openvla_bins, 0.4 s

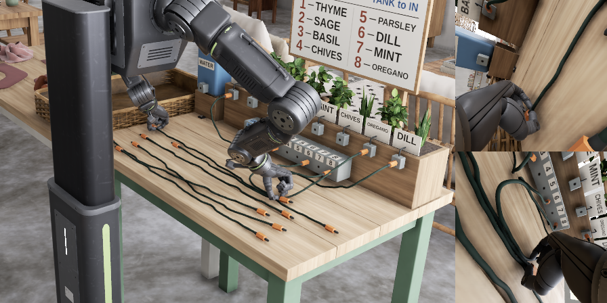R 147 132 1793, 26 96 11, 70 -26 66, 5, tips 13 26 90, 15 51 91, 5 36 62, -8 34 56, -18 33 50. L -249 -75 2239, -29 70 65, -77 23 -60, 0, tips 14 -31 91, 16 -48 92, 5 -36 62, -8 -34 56, -18 -33 50. Base. Camera 826, 4 -92 -39

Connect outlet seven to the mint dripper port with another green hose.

128 128 128 128 128 128 0 129 129 127 129 126 127 128 128 126 128 128 126 129 128 127 128 128 128 128 128 128 1 130 113 116 131 141 116 128 128 126 128 128 125 129 128 126 128 128 128
